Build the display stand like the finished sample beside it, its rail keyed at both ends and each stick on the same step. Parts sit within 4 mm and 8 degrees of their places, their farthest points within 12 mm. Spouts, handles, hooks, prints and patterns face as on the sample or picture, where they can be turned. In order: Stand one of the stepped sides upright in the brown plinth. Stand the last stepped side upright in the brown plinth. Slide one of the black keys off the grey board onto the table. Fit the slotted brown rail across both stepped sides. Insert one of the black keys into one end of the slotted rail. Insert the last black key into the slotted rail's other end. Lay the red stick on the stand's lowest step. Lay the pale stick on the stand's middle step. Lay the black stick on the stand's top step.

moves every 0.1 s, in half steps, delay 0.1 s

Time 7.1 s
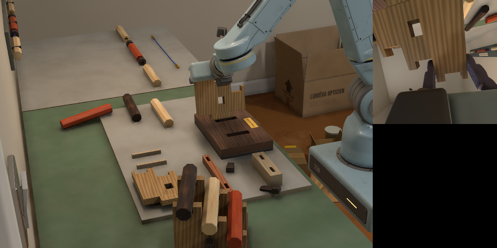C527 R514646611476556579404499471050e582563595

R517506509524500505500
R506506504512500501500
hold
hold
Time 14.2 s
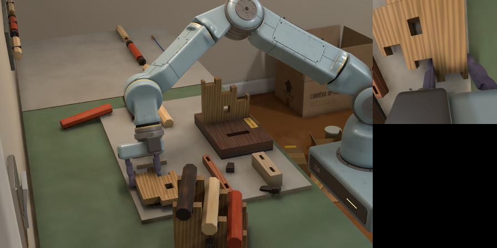C527 R477683544513590458404500471051e530606611

R513460513516500505500
R521446525528500508500
R538436540543500512500
R553436553553500515500
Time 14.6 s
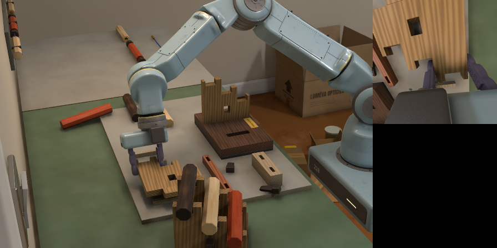C527 R479675547509595470404500471051e536597607

R564434565557500517500
R570438570559500517500
R572444574559500517500e592432465
R576446576559500517500e588444469
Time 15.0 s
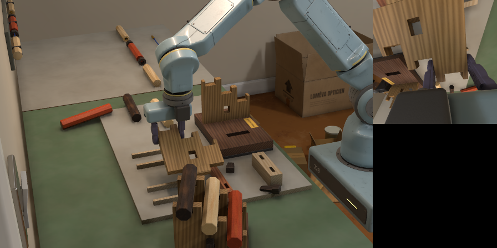C527 R492662560496599511404500471051e555578597

R576448578561500517500e585454471
R576452574561500517500
R572460572561502519500
R570468568561502519500
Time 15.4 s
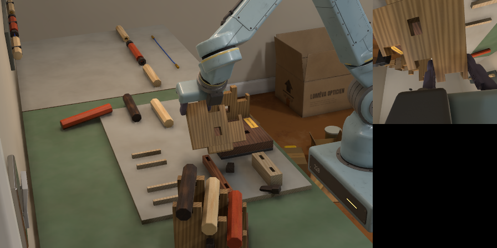C527 R509651576484584552404500471051e574567591

R559482557557500515500
R548492545551500513500
R530502528537500510500
R515508515524500507500
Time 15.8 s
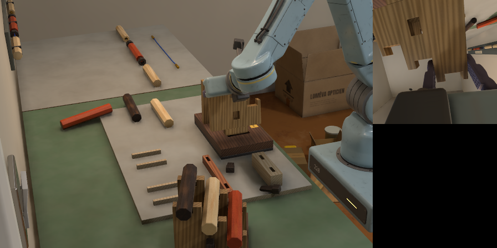C527 R521646589475553581404500471051e581565587

R506506508
hold
hold
hold
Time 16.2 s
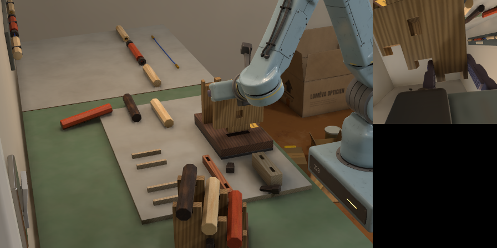C527 R524647591474543586404500471051e579566585

R500502500
R500506500
R498512502502500500500
R498516502
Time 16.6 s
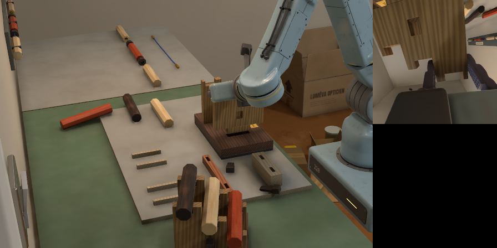C527 R523648591474543586404500471051e578566584

R500520500
R500520500
R500520500
R500522500
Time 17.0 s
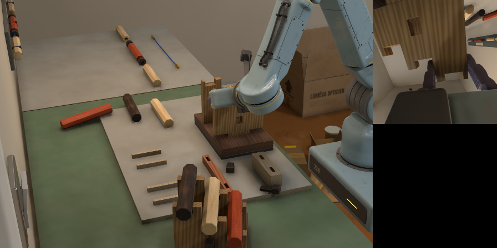C527 R523652592474542587404501471051e575568583

R500520500
R498514500
hold
hold
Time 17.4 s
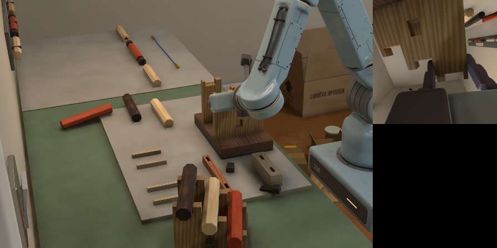C527 R523654591474542587404500471051e573569582

R500506500
R500502500500500500514
hold
hold
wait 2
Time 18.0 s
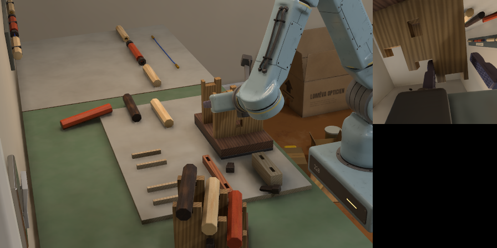C527 R523654591474542587404500471065e573569582

R504500502
R510498501
R510496495
R507494484498500500500
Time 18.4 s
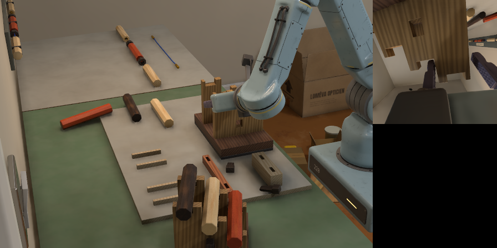C527 R524654592474542587404500471065e574568583

R512496465492500498500
R521502445482502497497
R530516420466504496500e510494503
R537532404450508493500
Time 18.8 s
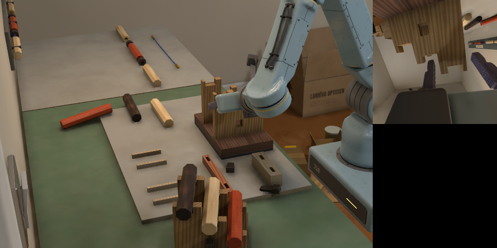C527 R528654584474548584404499471062e576567582

R544544393435510489500
R548552387429512490500
R550554383427514488500
R546552385429514486500
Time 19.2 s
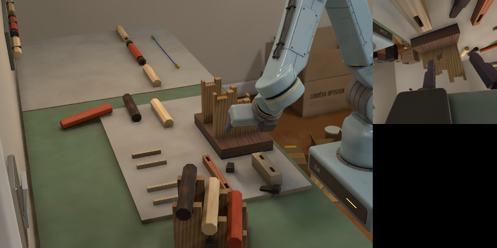C527 R537663562483581556402494480062e578566584

R542546394433514486500
R539538406441512485500
R528528430455510488500
R518518457472508493500e481508513
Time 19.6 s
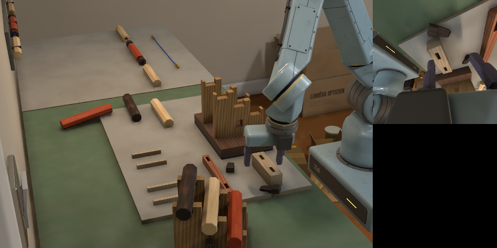C527 R546672539497599513400498491062e575567586

R509508479486504497500e487506511
Re494502504
hold
hold
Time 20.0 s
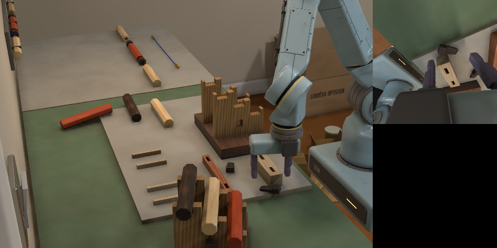C527 R549675533500600500400500495062e572568588

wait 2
R498506502
R498514502
R498526502
R498534500500502500500
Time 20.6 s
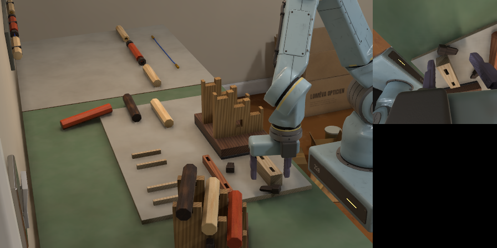C527 R549676533500600500400500495062e571569587

R496536500
R494532500
R496522500
R498512500
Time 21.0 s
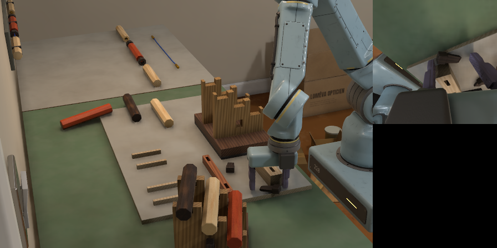C527 R548683533500600500400500496062e566572584

R498506500
hold
hold
R498504500500500502460
R498504502500500502460
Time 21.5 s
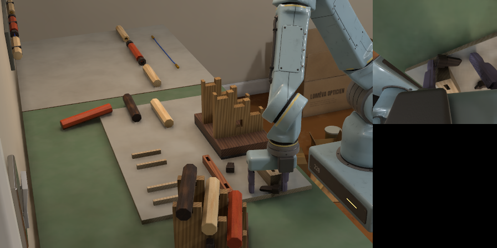C527 R548685533500600500400500496062e565572584

R498504502500500500460
R498504502500500500460
R498504500500500500490
R500504500500500500490
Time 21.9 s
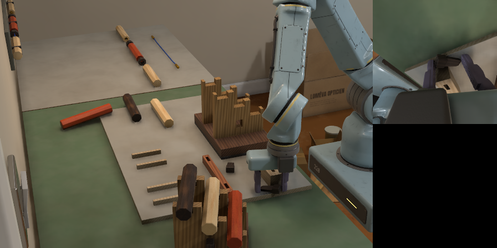C527 R547685533500600500400500496047e566572584

R500504500500500500490
hold
R502498496
R503490488
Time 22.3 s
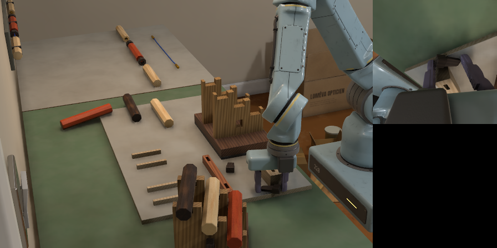C527 R547685533500600501400500496046e566572584

R507486474
R510494457500498500500
R512506453
R508518464
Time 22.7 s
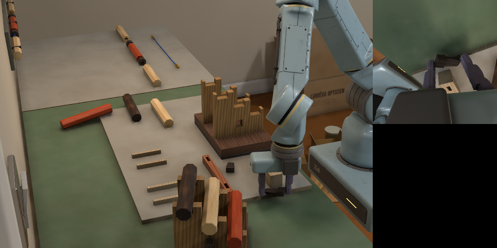C527 R549683526500600501400500495046e566573581

R505520478498500500500
hold
R502502500
hold
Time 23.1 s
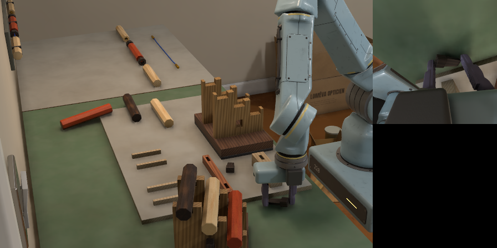C527 R550686522500600500400500495046e564575576

hold
R498504502
R498506502502500498500
R498508502
R500506502500500500515
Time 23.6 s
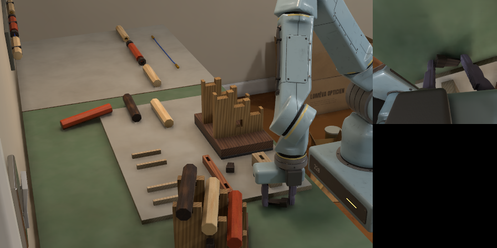C527 R550687523500600500400500495046e563576576

R500504502
hold
hold
R500500500
